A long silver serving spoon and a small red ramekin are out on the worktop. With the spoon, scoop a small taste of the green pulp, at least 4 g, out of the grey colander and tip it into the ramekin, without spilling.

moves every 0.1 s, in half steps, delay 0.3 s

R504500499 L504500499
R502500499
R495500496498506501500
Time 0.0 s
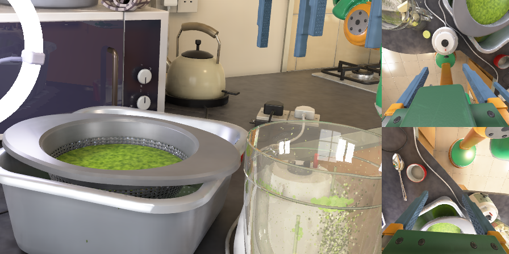C519 R540538483500600500554500416080e559493529 L548525423500600501445499584080e594487414

R484502491493516504500e484518506
R471504486486526506500e472534511
R457506482478536506500e467546516
R445508481471550507500e466558518
R434510484465564505500e466572518
R426512490459580499500e471584517
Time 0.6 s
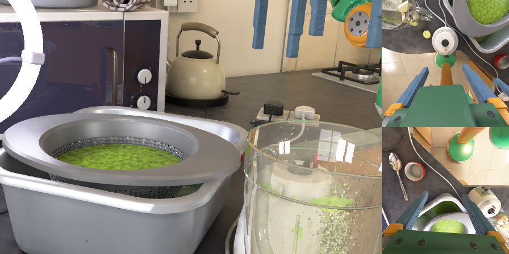C519 R536539482497600494544496410080e556496530 L548525423500600501445500584080e594487414

R421516501455594492500e482594520
R414524518452606485500
R415536539451616476500e505606514
R420552563450624470500e522608512
R434568590454628463500e537600510
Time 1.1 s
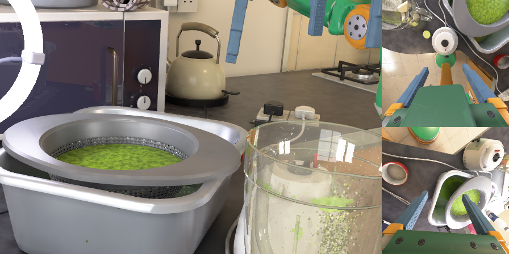C519 R520542479487594469491468406080e548516535 L548525423500600501445499584080e594487414

R452580607459628460500e545590504
R476590618465624459500e553576502
R498594620472616459500e560562502
R519588613479602463500
R529576599484586469500
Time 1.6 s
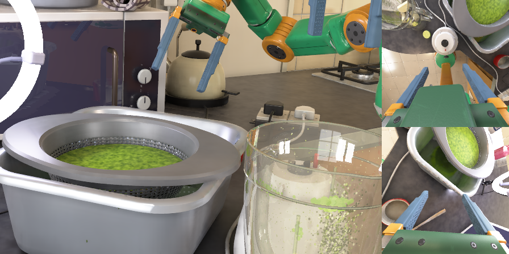C519 R499556495468582453410458487080e555544537 L548525424501600501445499584080e594487414

R532562579490568475500
R527542553495546482500
R518522526499524489500
R508508508
R504500501
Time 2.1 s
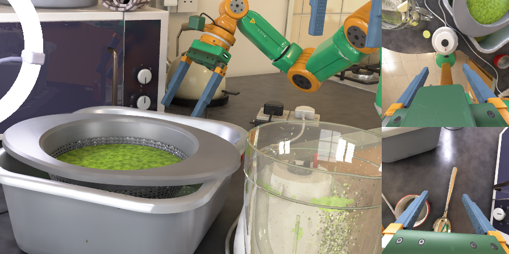C519 R501580526458586469437497578080e569557537 L548525424501600501445499584080e594487414

R502498499502500501500
hold
R504498499500500500494
hold
hold
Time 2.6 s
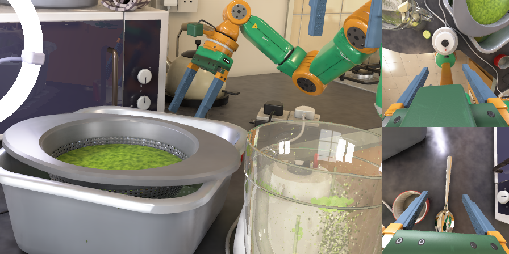C519 R503583530459587473446500584080e570558536 L548525423501600501445500584080e594487414

R502500499502500501494
hold
R502498499500500500494
hold
R502500501500500500494
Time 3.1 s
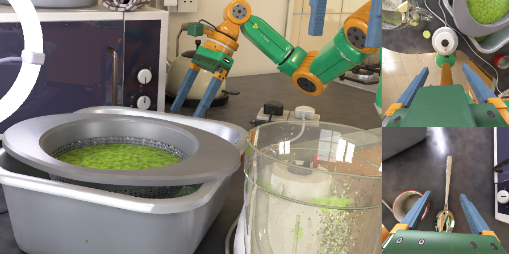C519 R503583530459588474446500584068e570558537 L548525423501600501445500584080e594487414

hold
R504498499499500502494
R504498499
R502498499500500500494
hold
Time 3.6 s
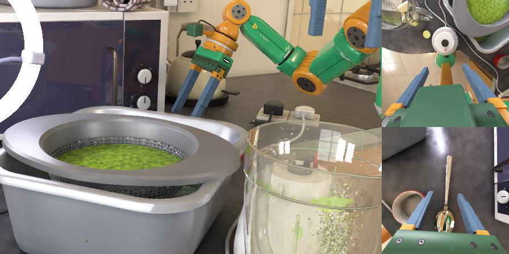C519 R503583530460588474446500584056e570557537 L548525423501600501445500584080e594487414

R502500499500500500494
hold
R504498499500500500494
hold
R502498499500500500494
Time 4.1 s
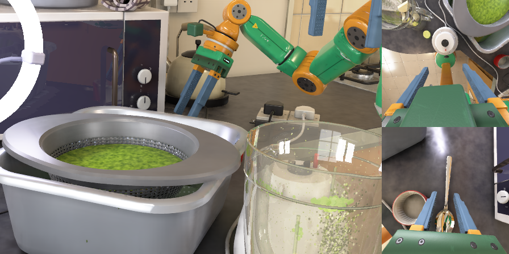C519 R503583530459588474446500584038e570558537 L548525423501600501445500584080e594487414

hold
hold
R504506501
R506524508e518500503
R509540511e526502503
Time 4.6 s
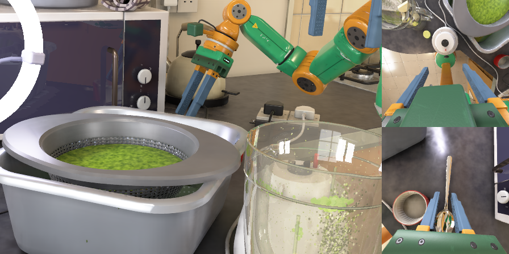C519 R503583530460588474446500584026e570558537 L548525423501600501445500584080e594487414

R509548511
R508548510
R505540505
R504528501
R502512499
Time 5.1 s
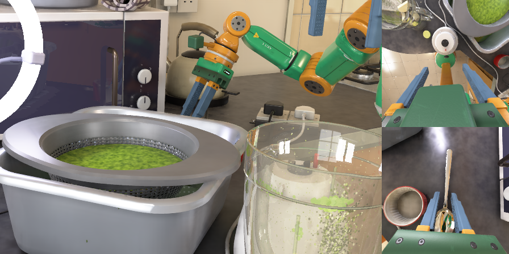C519 R504591532460588473446500584026e574559537 L548525423501600501445500584080e594486414

hold
hold
R504498499500500500494
hold
hold
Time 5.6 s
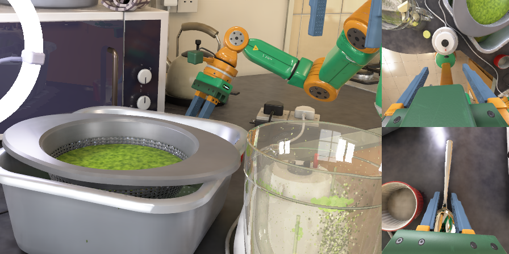C519 R504597533460588474446500584026e576561535 L548525423501600501445500584080e594486414

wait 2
R502500501499500502494
hold
R502498499500500500494
hold
R502498499500500500497
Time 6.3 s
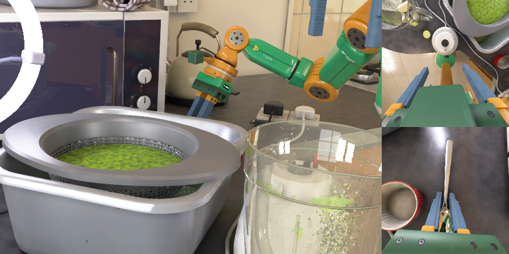C519 R504597533459587474446500584016e576561535 L548525423501600501445500584080e594486414

hold
hold
hold
R502500499502500501497
hold
R504500499500500500500
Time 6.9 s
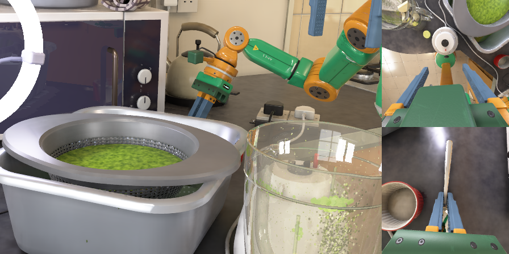C519 R504597533460587473446500584008e576561535 L548525423501600501445500584080e594486414

hold
R502496499 L504498499
R502486499e498486501 L504488499e499490502
R502470501e498470499 L504472499e499472502
R504456501e498458501 L504458499e496462505
R504446499e497454503 L504448499e491466512
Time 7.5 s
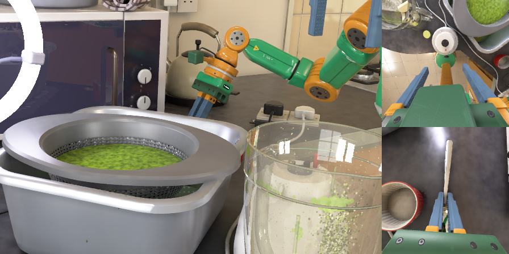C519 R504597533459588474446500584008e576561535 L548525423501600501445500584080e594487414

R502446499e497454503 L504450499e491466510
R502454499e498456501 L504458499e495462505
R502458499e498458501 L504460499e497462503
R502460499e498458499 L504460499e499460502
R504462499e500460500 L504464499e502456499
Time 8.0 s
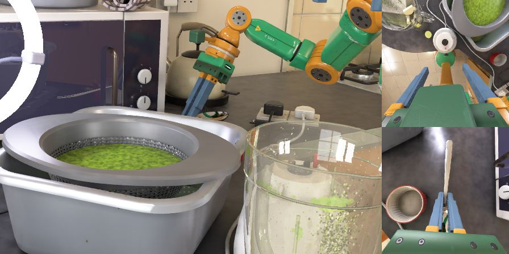C519 R504585533459587474446500584008e576550536 L548513423500600501445499584080e593477415

R504470499e501462498 L504472499e507452491
hold
hold
hold
hold
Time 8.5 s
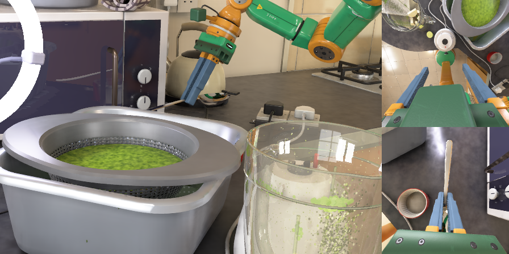C519 R504575533460588474446500584008e576539535 L548504424501600501445500584080e593465414

hold
R503476488499500504500
R502452476496500505500
R500432461496500507500 L507500498
R499424444493498511500
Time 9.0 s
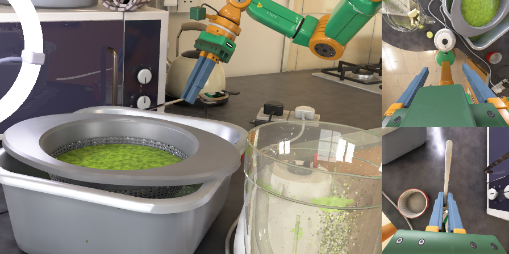C519 R504575533459588474446500584008e576539535 L548503424501600501445500584080e594465414

R494432422493494511500
R492446407492494508500
R491460398492492508500
R492468394492490508500
R491474390492490506500
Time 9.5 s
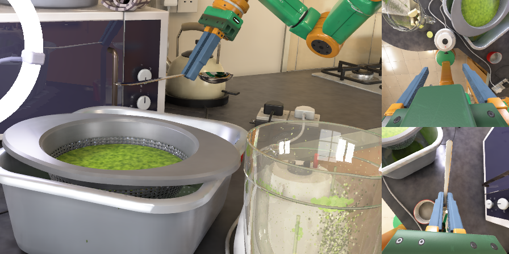C519 R503559520453583470445499583008e574537536 L548503423501600501445500584080e594464414

R491478390492490506500
R486480391492490508500
R482482391492490508500
R478482390492490506500
R476484392492488506500
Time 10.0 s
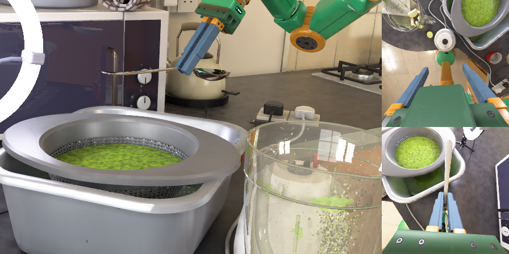C519 R500551492451579463439500580008e564535535 L548503423501600501445500584080e594464414

R475486408492490506500
R476488429492492506500e457480474
R472488434492492508500e462534450
R466490420490492508500 L506500500
R456490409492492508500
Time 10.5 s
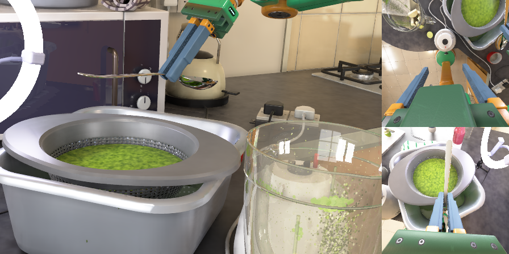C519 R493548465450575457434499575008e547519533 L548503423500600501445500584080e594464414

R451492406491490510500
R454498411491490512500
R461512423488492513500
R467524439486496513500
R479532463488498513500
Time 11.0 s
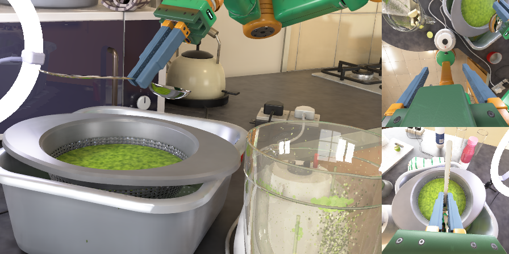C519 R482547444450569448428501570008e536528513 L548503423500600501445500584080e594465414

R490534483489500511500
R499522496
R502508501
R502500499499500502500
hold
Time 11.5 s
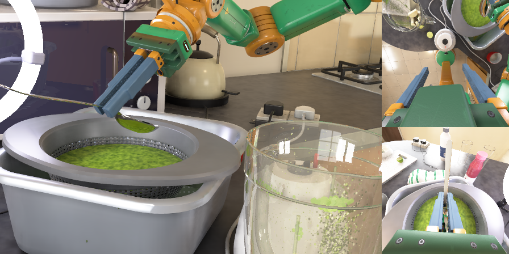C519 R473554430446559439425500567008e536534504 L548503423501600501445500584080e594465414

hold
hold
R504498501
R506498502
hold
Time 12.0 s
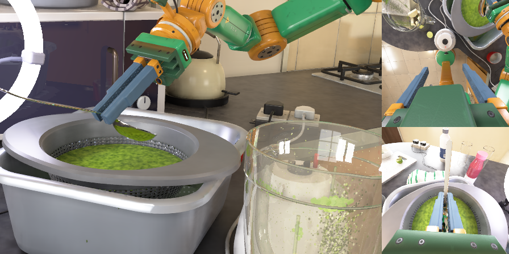C519 R473555429445557439425500567008e537535504 L548503423501600501445500584080e594465414

R506498500
hold
hold
R502520509
R501544519
R507552521
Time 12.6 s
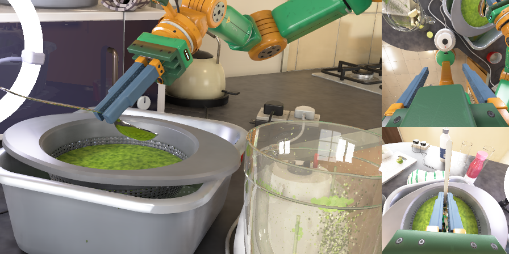C519 R473555430445557439425500567008e537535505 L548503423501600501445500584080e594465414

R512548516
R514540510502500499500
R513532506503500497500
R510516503503500497500
R507504504
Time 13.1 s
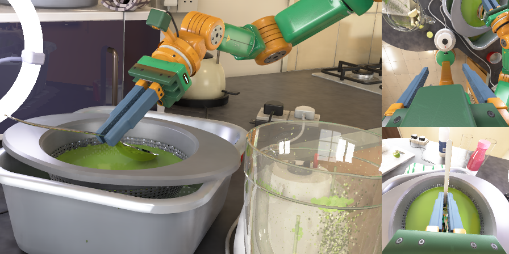C519 R474566434445557439425500567008e540538508 L548503424501600501445500584080e594465414

R507498504502500499500
R507498504
R507498504
R507498504502500499500
R507498504
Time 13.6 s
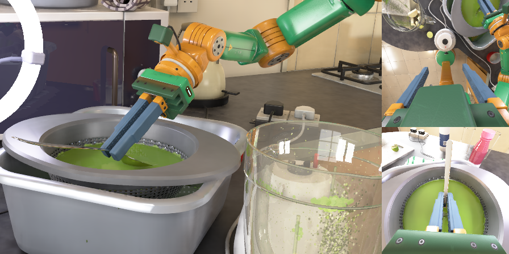C519 R476570435446559440425500567008e541539509 L548503423501600501445500584080e594465414

R508496502502500499500
R507486504511500491500
R507474504522500481500
R505466504527500476500
R507464504529500477500
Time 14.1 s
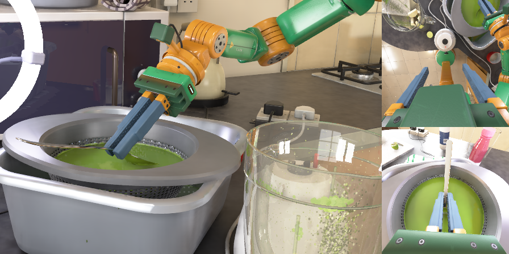C519 R477570436447561441425500567008e541539510 L548503423501600501445500584080e594465414

R507464506529500477500
R509466507527500478500
R511468507519500482500
R509472507513500489500
R507484506507500496500
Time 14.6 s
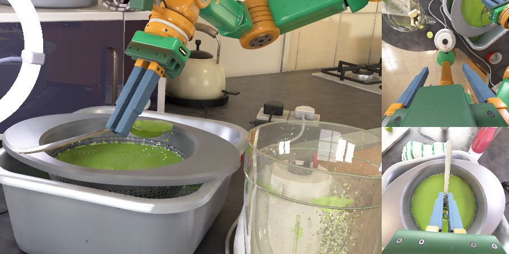C519 R478562438463583459426500567008e532528499 L548503423501600501445500584080e594465414

R506494502
hold
hold
hold
hold
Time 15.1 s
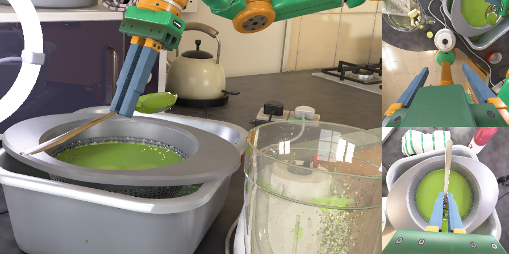C519 R479556439471590468425500566008e529521492 L548503423501600501445500584080e594465414

R505498497
hold
hold
hold
hold
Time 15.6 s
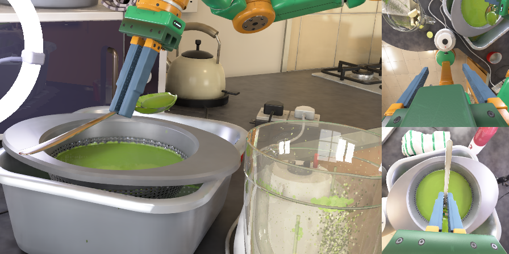C519 R479556439471590468425500566008e529522492 L548503423501600501445500584080e594465414

hold
hold
hold
hold
hold
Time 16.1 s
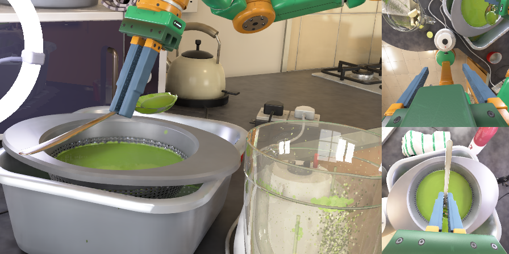C519 R479556438471590468425500567008e529522492 L548503423501600501445500584080e594465414

hold
R516494511502500499500
R529488522503502497500
R538486535504504495500
R541486548505506495500
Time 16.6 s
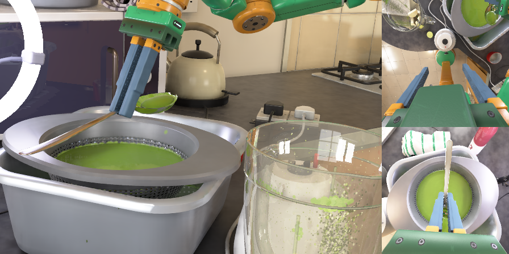C519 R479556438471590468425500567008e529521492 L548503423501600501445500584080e594465414

R536490560505512495500
R527496568503518497500
R522498570501520496500
R520500572501522496500
R519500576503524497500
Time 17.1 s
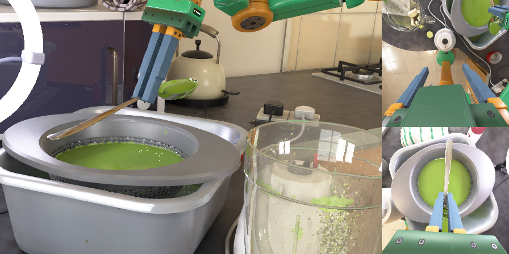C519 R487553449472592472429500571008e530522502 L548503423501600501445500584080e594465414

R518502578503524497500
R518502579501526498500
R518502578501526498500e536480560
R517502567502522499500
R514504554503518497500
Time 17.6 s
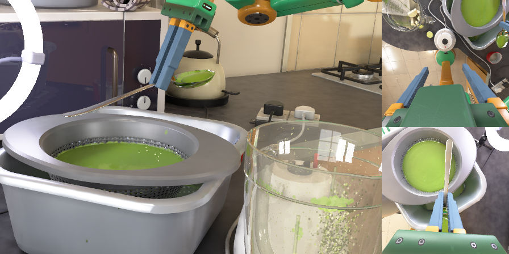C519 R491553469468592479445500584008e536521519 L548503423501600501445500584080e594465414

R513504549501516496500e531460540
R513502545501514498500e529472531
R515500545502514501500e524512517
R515500550502516501500
R514502556502518501500
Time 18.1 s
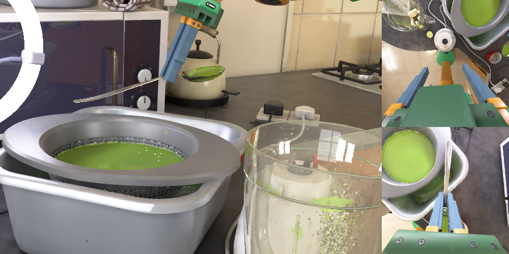C519 R493553484465592485461501592008e545513533 L548503424501600501445500584080e594465414

R516506564502522501500
R520512572502524501500e538542506
R523520575502526501500e546530513
R523528567504524501500e546524513
R522544548503516503500e548528507
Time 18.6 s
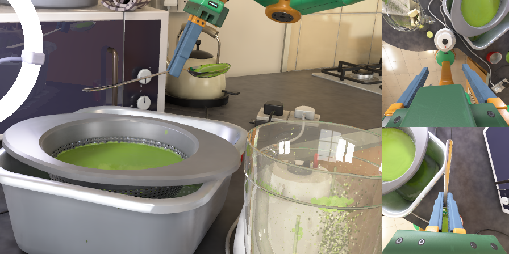C519 R496554499463592490477501597008e552523535 L548503423501600501445500584080e594465414

R519556528503510503500
R515560512501506502500
R512556501501502502500
R511542497501500504500
R511526499
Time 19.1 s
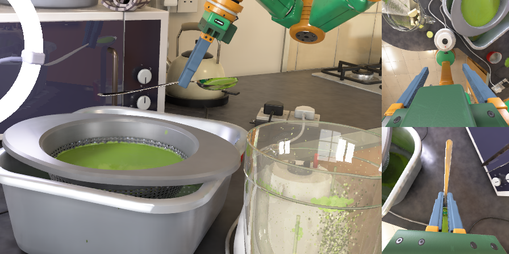C519 R501564515459591497494500600008e566533537 L548503424501600501445500584080e594465414

R508512500
hold
hold
R502498499
hold
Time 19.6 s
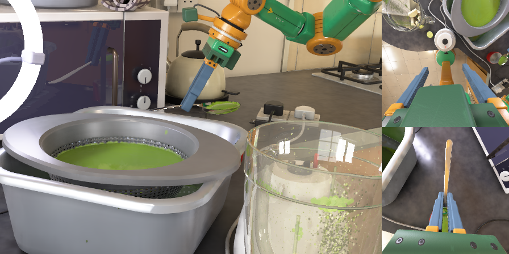C519 R503574515457590498494500600008e573537536 L548503423501600501445500584080e594465414

hold
R502498499498500506500
R501494498498500514500
R498492499498500522500
R496490499498500529500
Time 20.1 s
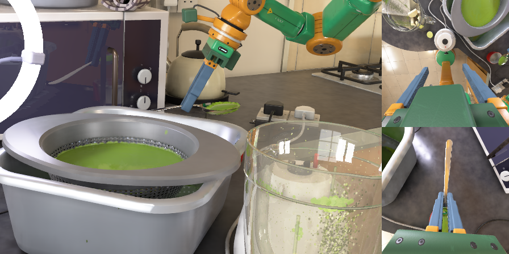C519 R503574515458591498495500600008e573537536 L548503423501600501445500584080e594465414

R498488499500500531500
R501488498499500533500
R501488498497500532500
R502486501497500532500
R504484501497502532500
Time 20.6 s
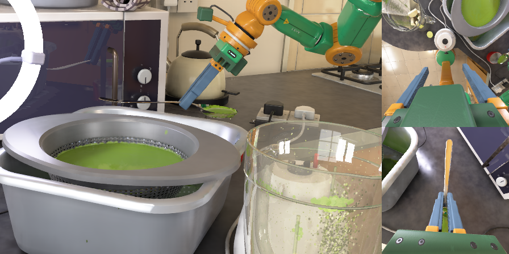C519 R502573515439580496494500600008e584542533 L548503423501600501445500584080e594465414

R506484500499502533500
R511482499499500533500
R513480499497500532500e553498458
R515478500497500532500e547496457
R515478500497500532500e540492467
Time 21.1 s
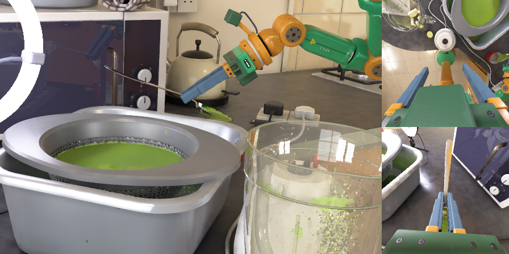C519 R502570515418557496495500600008e601545524 L548503423501600501445500584080e593465414

R516480500497500534500
R518482501499500535500
R520482503499502533500
R518484503498502531500
R516486500497500526500
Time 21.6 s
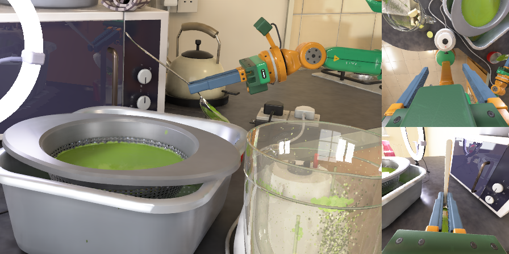C519 R505565515404529494494500600008e613543516 L548503423501600501445500584080e593465414

R513490499499500520500
R509492498499500512500
R507494498500500506500
R506496500501500504500
hold
